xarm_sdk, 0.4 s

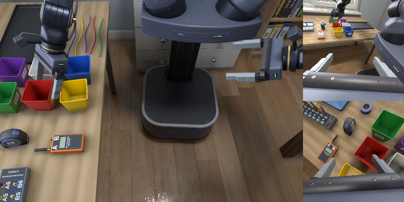R 446 -508 138, 42 -30 -86, -71 -70 -10, 100. L 409 51 244, -29 -87 -41, -96 29 5, 110. Camera 882 -180 733, -55 0 -83, -3 100 2
right.set_servo_cartesian([446.1, -508.4, 137.6, -173.4, -30.5, -48.7])
right.set_gripper_position(773)
left.set_servo_cartesian([409.3, 50.8, 244.2, 172.4, -65.4, -100.0])
left.set_gripper_position(850)

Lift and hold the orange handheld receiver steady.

right.set_servo_cartesian([493.4, -475.9, 140.0, -182.9, -33.9, -56.3])
right.set_gripper_position(750)
left.set_servo_cartesian([409.7, 51.1, 244.0, 172.5, -65.5, -100.1])
